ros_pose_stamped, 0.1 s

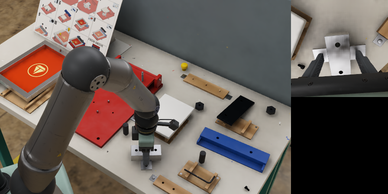R 406 104 22, -1 0 -100, -38 -93 0, 71. Base. Camera 77 -659 1121, 28 65 -71, 92 -39 0
pose: {position: {x: 0.4056, y: 0.1041, z: 0.0218}, orientation: {x: -0.981, y: 0.192, z: 0.003, w: 0.000}}
gripper: {position: 0.0706}
base: {forward: 0.0000, left: 0.0000, turn_left: 0.000}

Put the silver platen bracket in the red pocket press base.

gripper: {position: 0.0306}
base: {forward: 0.0000, left: 0.0001, turn_left: 0.000}
